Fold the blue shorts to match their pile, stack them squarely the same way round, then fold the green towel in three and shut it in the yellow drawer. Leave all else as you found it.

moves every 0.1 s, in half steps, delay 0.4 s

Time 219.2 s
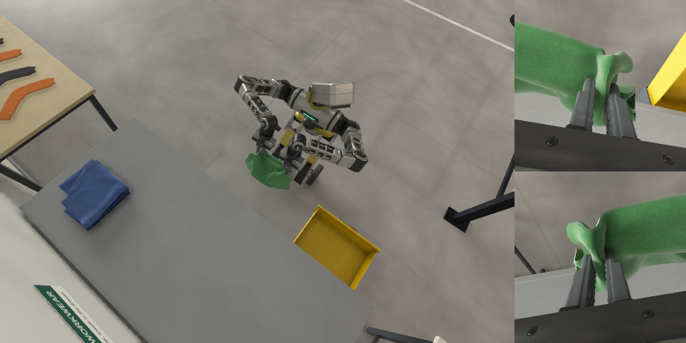C565 R527809427485597480580500440013e505769503 L559810403486597480580500440013e637773401

B500500507
B501500514
B500500522
B500500530
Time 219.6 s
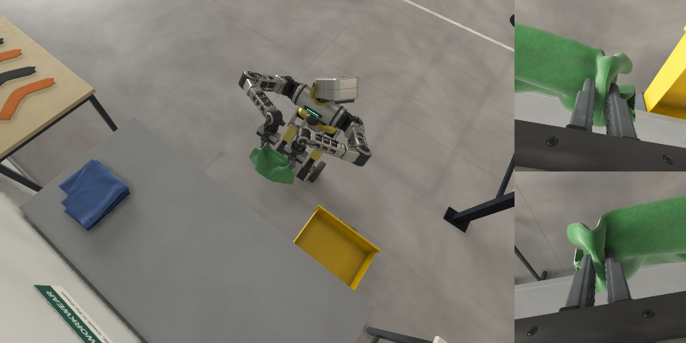C565 R530809431485597480580500440013e508769506 L562810406486597480580500440013e640773405

L502500498 B500500537
L502500498 B500500544
R502500498 B499500551
B499500557
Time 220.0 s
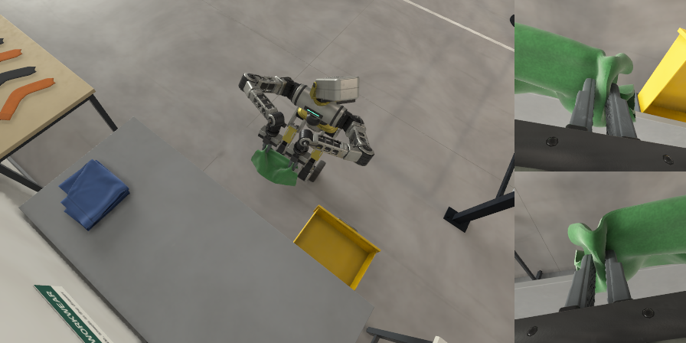C565 R534809426486597479583500444013e508769499 L568810403487597479583499444013e646773406

B500500563
R500500500500498500500 L502500500 B500500567
L502500500500498500500 B500500571
B500500575
